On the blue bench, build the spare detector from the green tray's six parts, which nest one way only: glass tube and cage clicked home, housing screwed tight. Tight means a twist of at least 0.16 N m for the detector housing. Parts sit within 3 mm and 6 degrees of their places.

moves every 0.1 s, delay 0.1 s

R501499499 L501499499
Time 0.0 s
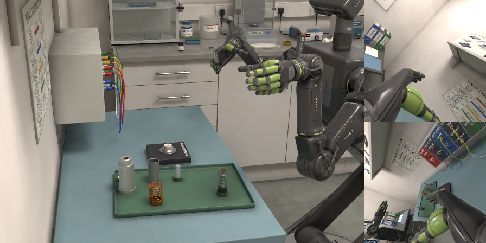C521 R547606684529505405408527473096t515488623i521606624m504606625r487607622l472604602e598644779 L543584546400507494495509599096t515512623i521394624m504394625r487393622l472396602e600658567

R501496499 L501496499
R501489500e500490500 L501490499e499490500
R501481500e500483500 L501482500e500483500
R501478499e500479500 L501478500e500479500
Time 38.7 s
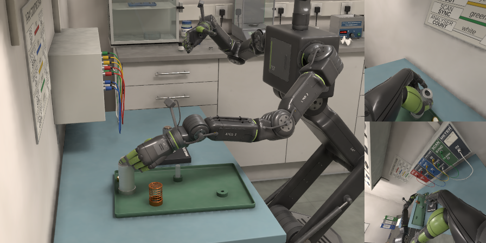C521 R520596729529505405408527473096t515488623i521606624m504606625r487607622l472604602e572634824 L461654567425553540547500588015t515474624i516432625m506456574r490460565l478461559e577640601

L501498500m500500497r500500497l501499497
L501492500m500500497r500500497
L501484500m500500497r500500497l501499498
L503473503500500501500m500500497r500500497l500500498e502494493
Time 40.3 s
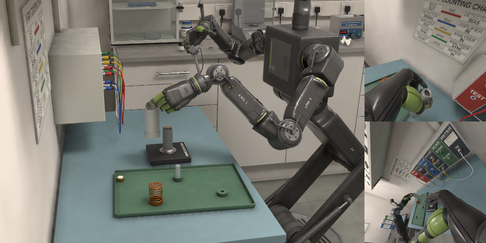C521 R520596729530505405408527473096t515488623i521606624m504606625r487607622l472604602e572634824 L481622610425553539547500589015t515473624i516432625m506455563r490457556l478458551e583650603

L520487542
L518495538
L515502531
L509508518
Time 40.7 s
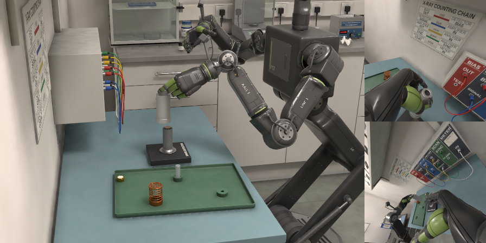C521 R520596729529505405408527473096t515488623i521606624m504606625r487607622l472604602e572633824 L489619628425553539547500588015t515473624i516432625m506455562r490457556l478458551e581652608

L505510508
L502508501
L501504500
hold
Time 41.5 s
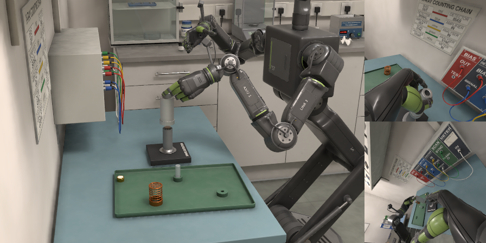C521 R520596729529505405408527473096t515488623i521606624m504606625r487607622l472604602e572633824 L490623631425553540547500588015t515473624i516432625m506455562r490457556l478458551e583655610

L502498498
hold
hold
L502499499
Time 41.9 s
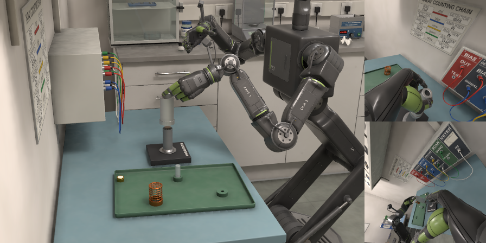C521 R520596729529505405408527473096t515488623i521606624m504606625r487607622l472604602e572633824 L490623631425553540547500588015t515473624i516432625m506455562r490457556l478458551e583655610

hold
hold
L501502500501500500500t503484496
L501507500502500499500
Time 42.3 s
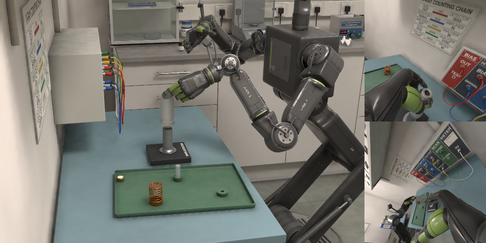C521 R520596729529505405408527473096t515488623i521606624m504606625r487607622l472604602e572633824 L490623631425553540547500588015t515473624i516432625m506455562r490457556l478458551e583655610

L501510500
L502511500e508504498
L502511499
L501510499
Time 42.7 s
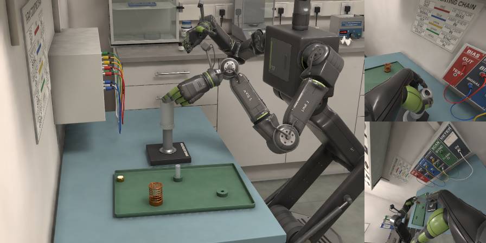C521 R520596729529505405408527473096t515488623i521606624m504606625r487607622l472604602e572633824 L490629631426554541547498588015t516473624i516432625m506455562r490457556l478458551e586657609

L501511499
L502509500
L502504500
hold
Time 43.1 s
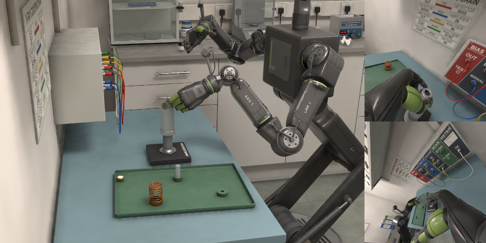C521 R520596729529505405408527473096t515488623i521606624m504606625r487607622l472604602e572633824 L490633631426554541547498588015t516473624i516432625m506455562r490457556l478458551e589659610

hold
L501506499
L501515499
L501521499
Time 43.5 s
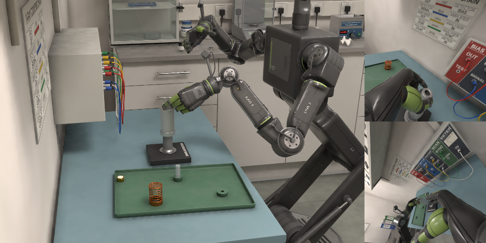C521 R520596729529505405408527473096t515488623i521606624m504606625r487607622l472604602e572633824 L490636631426554541547498588015t516473624i516432625m506455562r490457556l478458551e591661611

L501523499
L502520499
L502514499
L501509499499500500500e505502498
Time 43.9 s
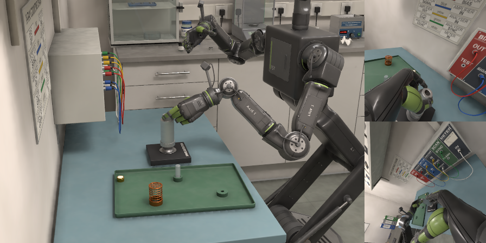C521 R520596729529505405408527473096t515488623i521606624m504606625r487607622l472604602e572633824 L490645631426554541547498588015t516473624i516432625m506455562r490457556l478458551e596665612

L501507499e503500498
hold
hold
hold
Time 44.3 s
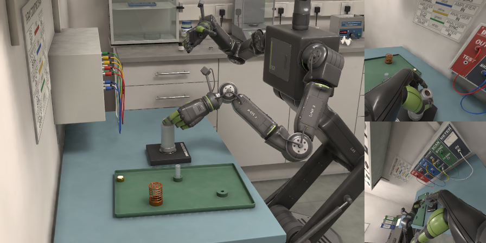C521 R520596729529505405408527473096t515488623i521606624m504606625r487607622l472604602e572633824 L490648631426554540547499588015t516473625i516433625m506455562r490457556l478458551e597665611

L500500499t502488497i501510498
Lt500496499i500504499
Lt500501500i500499500
Lt500503500i500497500
Lt500504500i500495500
Lt500515499i500485500m500501505r500500503l501502502
L501499500i500489500m500502507r500501504l500501503
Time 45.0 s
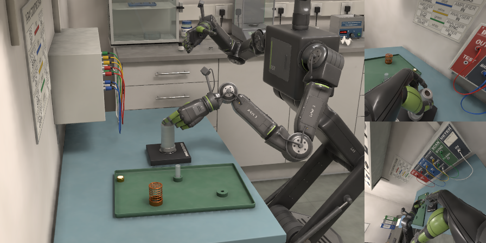C521 R520596729529505405408527473096t515488623i521606624m504606625r487607622l472604602e572633824 L490648631426554540547499588021t516478625i516428625m506455563r490457556l478458551e597665611

Lt500509500m500501508r500502507l501502505
Lm500500506r500501504l500501503
Lt500499500m500500505r500499503
Lr500500502l500500502
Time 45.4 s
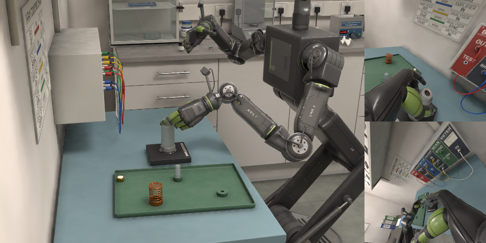C521 R520596729529505405408527473096t515488623i521606624m504606625r487607622l472604602e572633824 L490648631426554540547499588037t515489624i516419625m506456572r490459562l478460556e597665612

Lr500500502
L501499499500500499500
L501498499498500496500r500500502l501500502
L500496499495500492500r500501501
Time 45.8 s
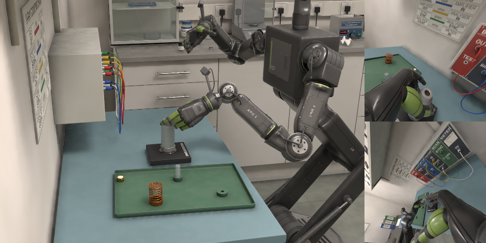C521 R520596729529505405408527473096t515488623i521606624m504606625r487607622l472604602e572633824 L490648631427555540547499588036t516488624i516419625m506456574r490459564l478460558e596664611

L499494500492500485500r500501501
L498493501489500480500i499500500
L498492501487500476500
L497491501486500474500
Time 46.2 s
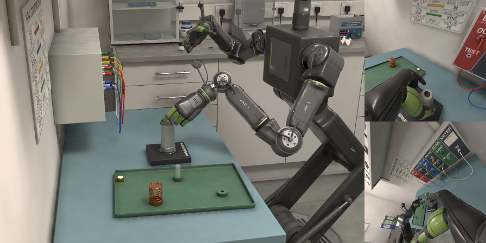C521 R520596729529505405408527473096t515488623i521606624m504606625r487607622l472604602e572633824 L490647631443576531547499588036t516488624i515419625m506456574r490460566l479461559e581654611

L497490501485500473500
L497491502485500474500
L497492503488500478500e470460505
L498494502490500482500e479448488
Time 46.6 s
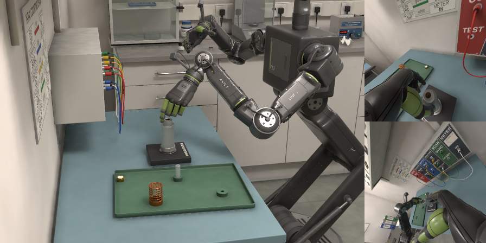C521 R520596729529505405408527473096t515488623i521606624m504606625r487607622l472604602e572633824 L489644632478597512547500588036t516488624i515419625m506456574r490460566l479461559e565637614

L499495499492499486500e485445483
L500496497494499489500e489458492
L500497498497500492500e493474499
L500498500499500496500
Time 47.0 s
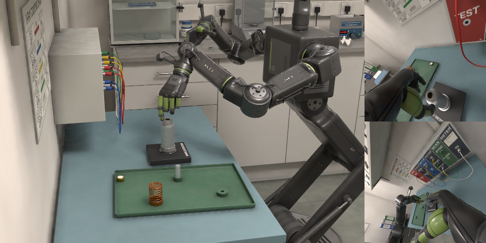C521 R520596729529505405408527473096t515488623i521606624m504606625r487607622l472604602e572633824 L489643631498600500547501588036t516488624i515419625m506456574r490460566l479461559e559619610

L501499500
hold
hold
Li501499500
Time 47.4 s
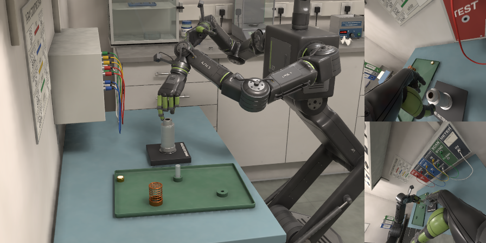C521 R520596729529505405408527473096t515488623i521606624m504606625r487607622l472604602e572633824 L489642631501600500547500588036t516488624i515419625m506456574r490460566l479461559e559618610

Lt499504501i502494501m499500508
Lt499513501i504489501m499493527
Lt500520500i505481500m499467546
Lt500519498i506482498m501443541
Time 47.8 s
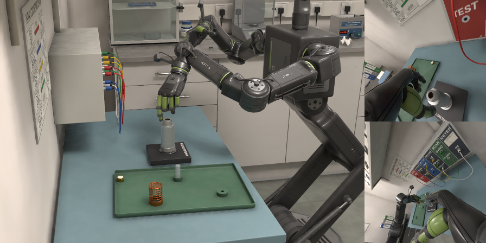C521 R520596729529505405408527473096t515488623i521606624m504606625r487607622l472604602e572633824 L489643631500600500547500588057t515500625i519406626m505450602r490460566l479461559e559618610

Li503489498m501452524
Li503495499m500469505
Lm500486500
hold
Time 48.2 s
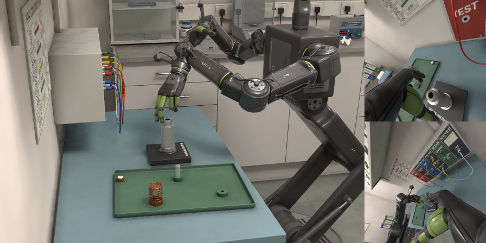C521 R520596729529505405408527473096t515488623i521606624m504606625r487607622l472604602e572633824 L489643631500600500547500588096t515512623i523394624m506398626r490460566l479461559e559618610

hold
hold
L501503500t500487501i500508501m500508499
L501507500t500484501i500512501m500511499
L500509500t500485501i500514501m500511500
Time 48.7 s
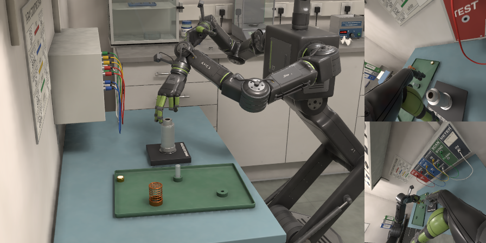C521 R520596729529505405408527473096t515488623i521606624m504606625r487607622l472604602e572633824 L489644632500600500547500588091t515505624i523399625m506399625r490460566l479461559e559619611

L500509500t500488500i500511500m500513500
L501510500t500493500i500511500m500512500
L501509500i501500500m500501500
L501509500t500490500i500502500m500502500r500500499l500500499
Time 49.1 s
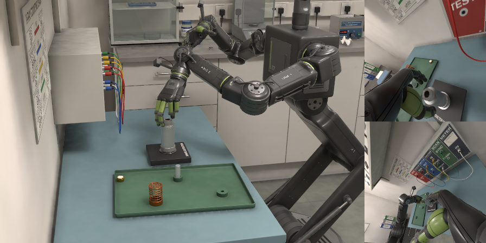C521 R520596729529505405408527473096t515488623i521606624m504606625r487607622l472604602e572633824 L489648632501600500547500588062t515491624i523414626m506414625r490460566l479461559e560622611

L501509500t500498500i500501500m500501500r500500501l500501500
L501509500500499500500t500493500i500506500m500507500r500500499l500500499
L501508500t500504500i500503500m500503500r500500501l500500501
L500504500
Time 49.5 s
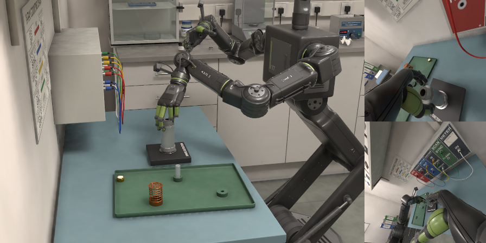C521 R520596729529505405408527473096t515488623i521606624m504606625r487607622l472604602e572633824 L489653632501600500546500589054t515485624i524416626m506416625r490460566l479461559e560624611

hold
hold
hold
L501499499500501501500t500495500i500505500m500505500
hold
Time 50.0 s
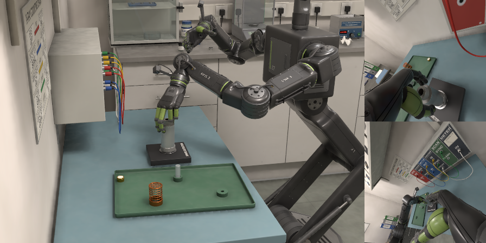C521 R520596729529505405408527473096t515488623i521606624m504606625r487607622l472604602e572633824 L488653632500600500546500589057t515489624i524417626m506416625r490460566l478461560e561624611

L502499499500501500500m500505500
Lt500496500i500505500m500505500
L501499499500502500500t500496500i500506500m500505500
L501499499500503500500t500496500m500505500
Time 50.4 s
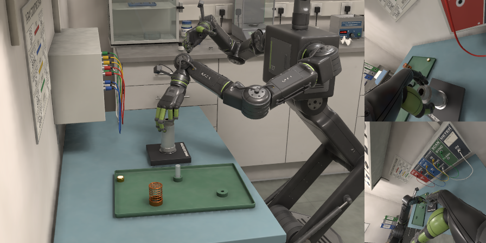C521 R520596729529505405408527473096t515488623i521606624m504606625r487607622l472604602e572633824 L489653632500600500548500588046t515484624i524424626m506423625r490460566l478461560e561624611

L501500499500507500500t500501500i500506500m500505500
L501500499500513500500i500506500m501500500e506498489
L502499499500523500500t500498500i500501500m501500500
L502499500500533500500t501485498i499505499m500505499r500500498l501500499
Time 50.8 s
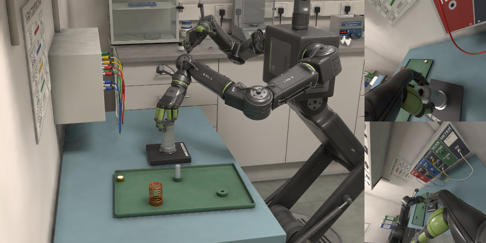C521 R520596729529505405408527473096t515488623i521606624m504606625r487607622l472604602e572633824 L488654632500600499561500579043t515485625i524429626m506426625r490460566l478461560e564624606

L502499500500543499500t501472494i499510497m499512497r500500497l501500497
L502499499500550499500t502466491i498515496m499515495
L502499498501552500500t501468491r500500497l501500497e525496473
L501499498501552500500t501467490i498517495m500516494r500500497l500500498
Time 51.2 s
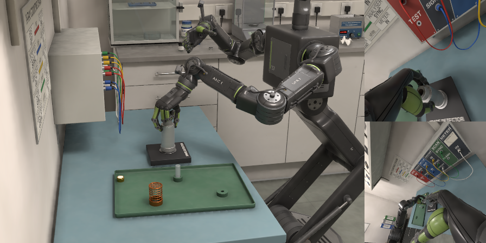C521 R520596729529505405408527473096t515488623i521606624m504606625r487607622l472604602e572634824 L489654633501600499597499524039t517482625i524429626m506427625r490460564l479461557e574624594

L501499498500550500500t500467490m500516495l500500498e512492487
L501499497501548500500r500500497l500500498
L501499497501546500500
L500499497500546500500t499467490r500499497l500499498
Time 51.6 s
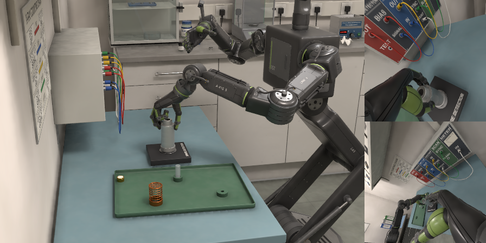C521 R520596729529505405408527473096t515488623i521606624m504606625r487607622l472604602e572633824 L489654633501600499587499451039t517482625i524429625m506427625r490460560l479461554e576621592

L500499496500547500500
L499499496500550500500
L499499496500547500500r500499498l500499498
L499498497500538500500e470477532
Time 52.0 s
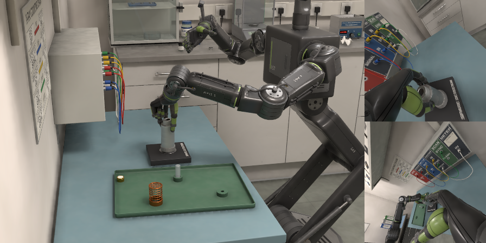C521 R520596729529505405408527473096t515488623i521606624m504606625r487607622l472604602e572633824 L489654632501600499533499405039t518481625i524429625m506427625r490459558l479460553e564617603

L499498497500525500500
L499498497500512500500t497468490r499499499l500499499
hold
hold
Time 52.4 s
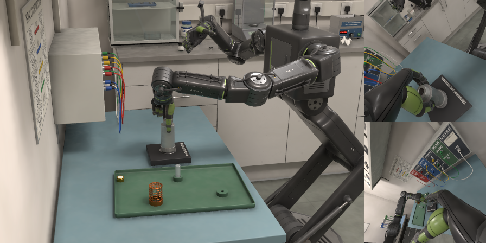C521 R520596729529505405408527473096t515488623i521606624m504606625r487607622l472604602e572633824 L490654632501600500502500400038t517481625i524428625m506427625r490458556l478458551e559613609

L500498498499497501500t497474493i498515497m500513496r500499500
L502499499499494501500t499490498i499506499m500505499
L502499499500486500500t501501500i500499500m500499500r500501500
L501499499500475500500t502503500i500497500m500498500r500501500
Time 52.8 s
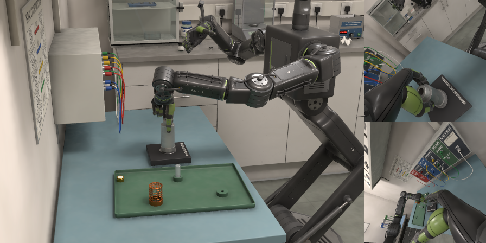C521 R520596729529505405408527473096t515488623i521606624m504606625r487607622l472604602e572633824 L490654632500600500508500400040t516482624i524428626m506426626r490457556l478458551e562615605

L501499499500464500500t502504500i500495500m500496500
L501499500500456500500t500509500i499490500m500491500r500501502l501502502
L501499500501453501500t498507500i499490500r500501506l501503504e529505473
L501499501501454501500t498503500i499495500m500496500r500501505l500501505
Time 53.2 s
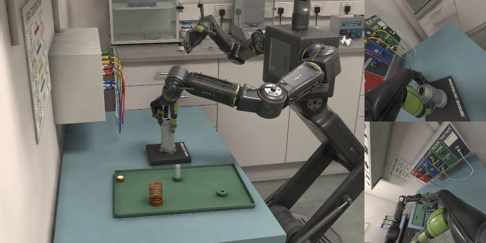C521 R520596729529505405408527473096t515488623i521606624m504606625r487607622l472604602e572634824 L489654632501600499561499421054t517488625i524420626m506419626r490459557l478459552e574619593

L501499502501455501500l500501503e514506490
L500499501501455501500i500502500m500501500r500500502e505510499
L499499500501454500500t499499500r500500502l500500502
L499498500500452500500r500500502
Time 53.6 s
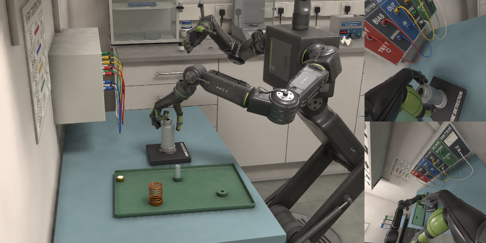C521 R520596729529505405408527473096t515488623i521606624m504606625r487607622l472604602e572633824 L489654632500600500597500478057t516489625i524417626m506417626r490460562l478461556e577622591

L500499500500452500500r500500502l501500502
L500499500500452501500r500500502l501500502
L500499499500452500500r500500502e474495525
L500499498500452500500r500500502l500500502
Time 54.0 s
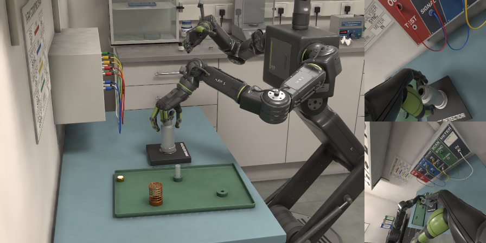C521 R520596729529505405408527473096t515488623i521606624m504606625r487607622l472604602e572634824 L489654633500600501588500548057t515489625i524418626m506417626r490460565l479461558e569622599

L500498498499458500500
L501499499499467499500
L502498499500481499500
L502499499500493499500
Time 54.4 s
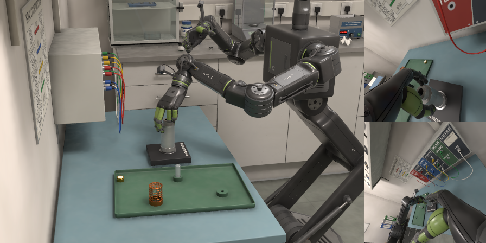C521 R520596729529505405408527473096t515488623i521606624m504606625r487607622l472604602e572633824 L488654632500600500548500588057t515489625i524418626m506417626r490460566l478461560e561621609

hold
hold
L501499500
hold
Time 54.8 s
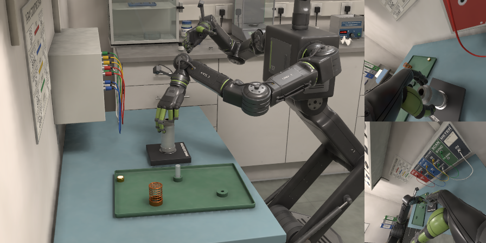C521 R520596729529505405408527473096t515488623i521606624m504606625r487607622l472604602e572633824 L489654632500600500546500589057t515489625i524418626m506417626r490460566l478461560e560621610

L501499500
L501500500
hold
hold
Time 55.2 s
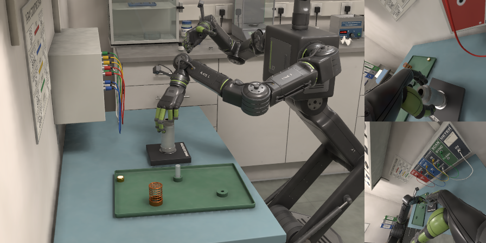C521 R520596729529505405408527473096t515488623i521606624m504606625r487607622l472604602e572633824 L488654632501600500546500589057t515489625i524418626m506417626r490460566l478461560e560621610

hold
Lt500495500i500504500m500505500
L501499500500501500500
Li500505500m500506500
L501498499500502501500t500496500i500505500m500506500
Lt500496500i500506500m500506500
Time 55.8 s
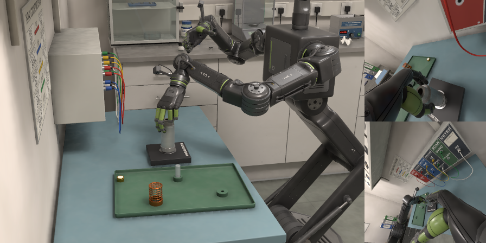C521 R520596729529505405408527473096t515488623i521606624m504606625r487607622l472604602e572633824 L488654632501600500547500588047t515484625i524422626m506423626r490460566l478461560e561621610

L501499499500503500500t500496500i500506500m500506500
L501499500500507500500t500501500i500506500m500501500e503497494
L502499500500513500500i500507499m500500499
L502500500500523500500t500494499i500504499m500505498
